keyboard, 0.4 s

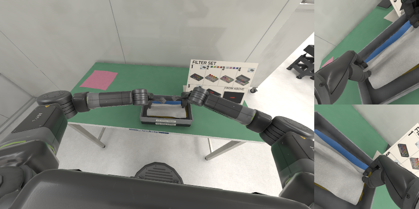R 168 548 421, 0 100 0, -2 0 100, 0, tips 14 34 124, 17 48 124, 6 44 66, -10 43 57, -22 42 53. L -46 546 412, 0 100 0, -15 0 -99, 0, tips 15 -37 124, 17 -53 126, 7 -44 66, -10 -42 58, -22 -41 52. Base. Head 6 52. Camera 629, 0 79 61, 100 0 0

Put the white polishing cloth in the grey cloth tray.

R> w4 z25 thumb 0 -14 1 index -1 17 1 middle 0 0 3 ring 0 -1 7 little 0 -1 2 L> w3 z26 thumb 0 16 1 index -1 -17 0 middle 0 0 4 ring 0 0 4 little 0 1 4
